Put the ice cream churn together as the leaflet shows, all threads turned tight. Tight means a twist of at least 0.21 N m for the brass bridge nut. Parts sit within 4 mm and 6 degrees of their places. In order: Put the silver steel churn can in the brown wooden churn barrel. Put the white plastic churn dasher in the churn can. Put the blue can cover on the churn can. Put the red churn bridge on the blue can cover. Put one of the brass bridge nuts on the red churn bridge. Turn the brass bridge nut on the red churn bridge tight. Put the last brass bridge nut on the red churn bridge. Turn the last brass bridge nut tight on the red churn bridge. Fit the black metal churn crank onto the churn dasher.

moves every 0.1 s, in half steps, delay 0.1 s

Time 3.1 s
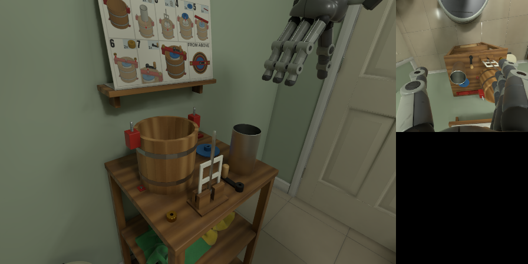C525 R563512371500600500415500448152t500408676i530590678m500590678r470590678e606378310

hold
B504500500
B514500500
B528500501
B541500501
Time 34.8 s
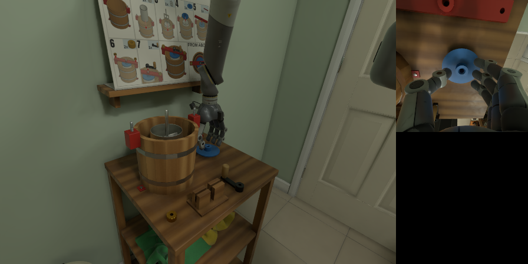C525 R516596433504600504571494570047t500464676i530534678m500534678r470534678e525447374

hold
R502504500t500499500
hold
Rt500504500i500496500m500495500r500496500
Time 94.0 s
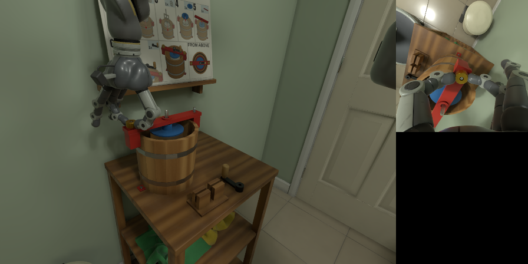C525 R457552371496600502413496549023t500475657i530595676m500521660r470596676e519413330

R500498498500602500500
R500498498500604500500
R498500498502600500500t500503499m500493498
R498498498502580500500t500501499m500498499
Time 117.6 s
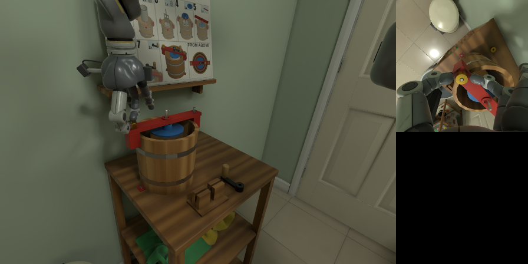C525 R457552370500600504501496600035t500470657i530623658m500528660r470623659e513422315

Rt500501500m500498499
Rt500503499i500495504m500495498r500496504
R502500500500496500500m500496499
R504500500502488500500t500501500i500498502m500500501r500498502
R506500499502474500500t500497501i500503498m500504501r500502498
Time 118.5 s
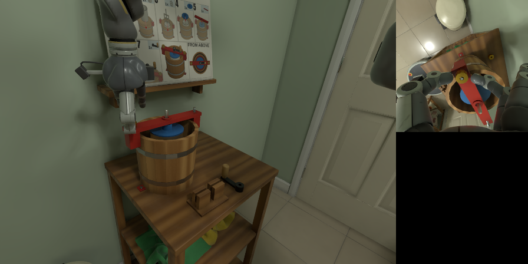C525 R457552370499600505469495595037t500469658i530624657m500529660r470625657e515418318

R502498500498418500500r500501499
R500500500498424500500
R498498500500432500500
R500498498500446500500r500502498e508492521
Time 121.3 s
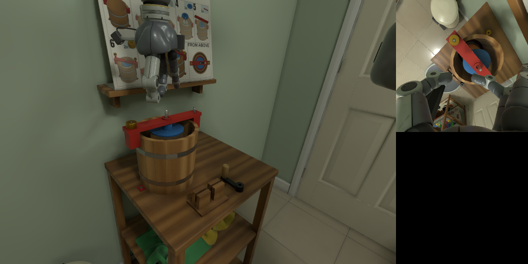C525 R475534375500600500505500600039t500468658i530624657m500530660r470623659e525403317

Rt500542513i500434532m500489522r500439530
Rt500560505i500410529m500483524r500411529
Rt500564489i500417516m500490516r500417516
Rt500545485m500489505r500448503
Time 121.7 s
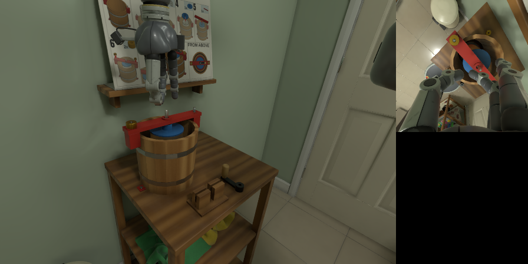C525 R475534375500600500505500600000t500501674i530568688m500524684r470570687e525403317

Rt500530483m500486499
Rt500524482i500486498m500481499r500488498
Rt500519485m500480499r500490498
R500498504500496500500t500518485m500480499
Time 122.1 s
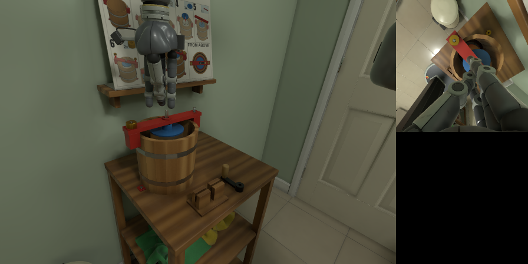C525 R475534375500600500505500600000t500526673i530517690m500541692r470518690e525403317

R499494514502484500500t500519483m500481500
R499490526502466500500t500521481r500499500
R500488538502448498500t500519482m500482500
R505490552502436502500t500519481m500483500
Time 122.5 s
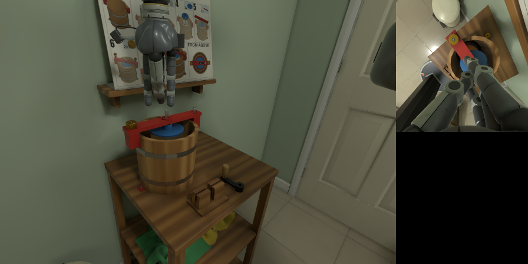C525 R475533378500600501492499600000t500525673i530512689m500542692r470511689e526402320

R512498563501426510500m500485500
R516506563500430518500t500519483m500487500e534480581
R517514547499454528500t500520482e537480571
R517518531495474535500t500520483m500488500e541480566
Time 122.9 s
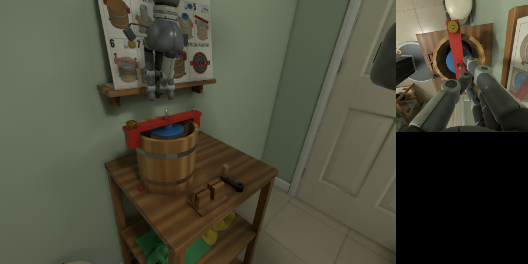C525 R477532391493600501443495582000t500523672i530512689m500542692r470511689e531399334

R517516527496480537500t500517485e543484572
R521518532494486537500t500519483m500489499e546492582
R530518535490496537500t500519484m500489499e548500586
R534516537488504537500t500515487m500489499e548508584
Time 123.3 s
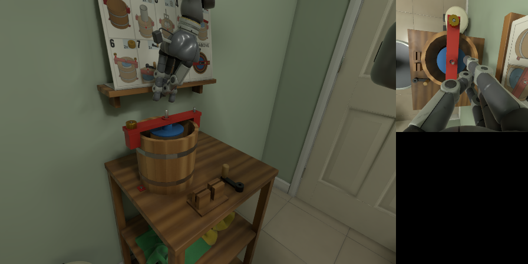C525 R480536398468595494433482572000t500523672i530511689m500542692r470511689e539396350

R540516544486512540500t500516486m500488498e540522583
R552518559478522540500t500519485m500488498e535538589
R557524571468532541500t500515488m500490498e542556604
R551532569458538542500t500515488m500486498e552578620
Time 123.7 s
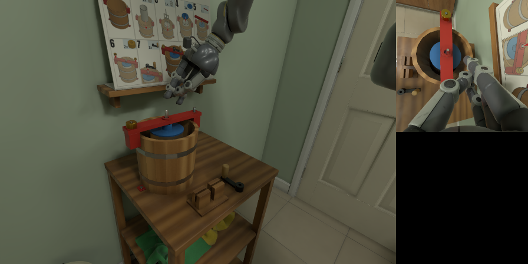C525 R488540407442581487445473579000t500525671i530511689m500540691r470511689e548400368

R540542560448540541500t500511490m500484498
R525552548440538540500t500512489m500482498
R512560539437536538500t500513489m500484499
R501564532439528534500t500511490m500485500e565638586
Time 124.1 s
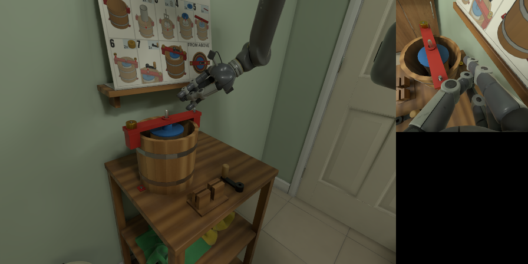C525 R496548421418554482475494597000t500527669i530511689m500540690r470511689e559420393

R493564527441520530500m500486500e563642568
R484566526442516524500t500513488m500483499
R468574521445508515500t500514487m500484500
R453580517450500507500t500513487m500486500
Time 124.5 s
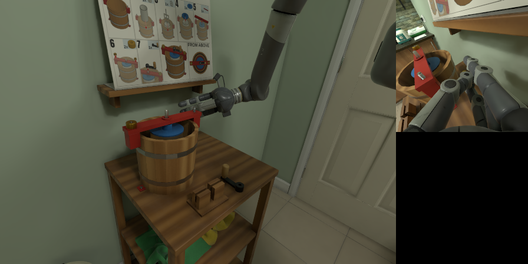C525 R494561427406526479488534593000t500527669i530511689m500540690r470511689e571451407

R436580508467492491500t500515485m500484500
R424576501486484477500t500511490m500486500
R415562492497480472500t500514488
R412550482505478473500t500514488m500486499
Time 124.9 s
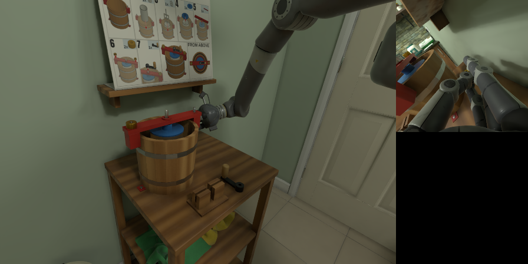C525 R481577430409524466485557581000t500526669i530511689m500542691r470511689e563477404

R421534477508484479500t500514489
R435520472505492487500t500514488
R447510469503494492500t500513489m500486499
R451508469504494496500t500513489m500485498
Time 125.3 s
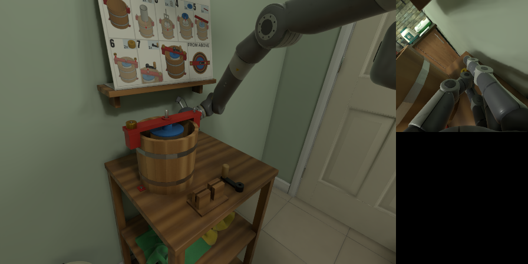C525 R465586425419538455482556581000t500527669i530511689m500542691r470511689e552488396

R455506470502496498500t500513490m500484498
R457506468502496496500t500511491m500485499
R461504472504496498500t500511490
R469504475t500512489m500484499
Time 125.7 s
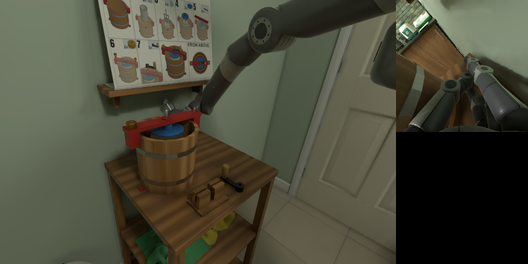C525 R455587418422541452480556581000t500528668i530511689m500541690r470511689e547490391

R482502484502498500500t500510491m500482499
R493500495m500484500
Rt500512489
Rt500510490m500483500
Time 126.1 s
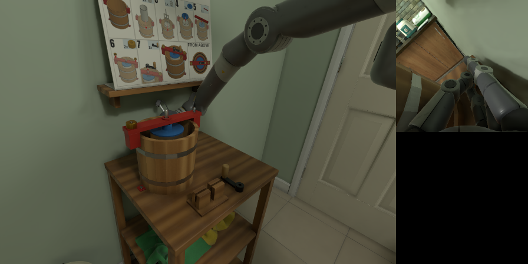C525 R450588415423542452479554581000t500527668i530511689m500542691r470511689e544490389

Rm500484500
R500504500t500512490m500485499
R500512500t500516486m500486499
R502518498t500512490
R502518500t500513489m500485499
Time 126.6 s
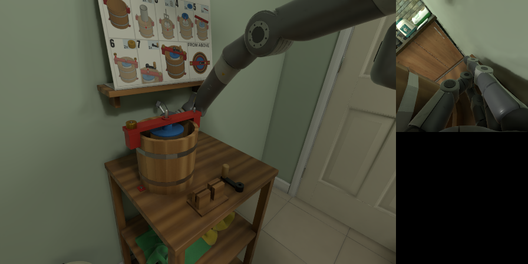C525 R450590414423542452479554581000t500527668i530511689m500542691r470511689e545492389

R500516500t500513490m500484498
R500518500t500511492
R506512503t500511491
R518510504t500512490r500503501
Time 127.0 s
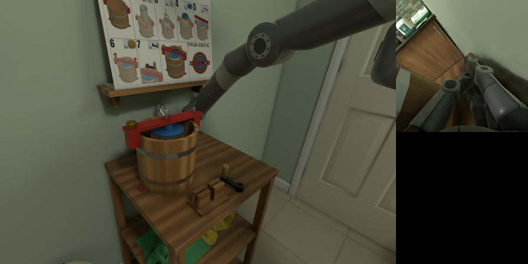C525 R450592415423542452479554581000t500528668i530511689m500541690r470508688e547498387

R529508507t500509491m500484499r500505501
R535506511m500485500r500507502
R537504512t500510491m500482499e505486512
R542504514t500511490m500484500r500510502e505486512
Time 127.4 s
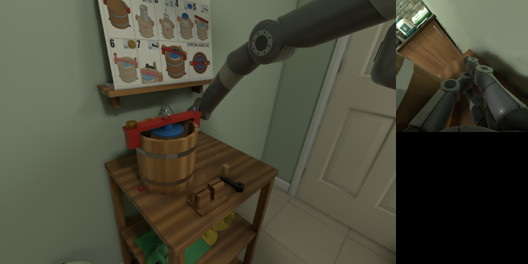C525 R456593417423541452479554581000t500528668i530511689m500541690r470506688e548497389

R546504514t500512489r500509502
R546506516t500513489m500483499r500510502
R546506516t500510491m500484499r500512503
R546506514t500512490r500513503
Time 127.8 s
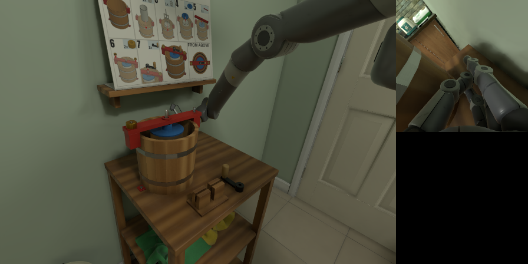C525 R465593420422541452479554581000t500527668i530511689m500541691r470506687e550493392

R546506516t500510492m500484498r500514503
R546506516t500511491r500514503
R548508513t500512490m500485498r500515503
R548508513t500510492m500485499r500515503
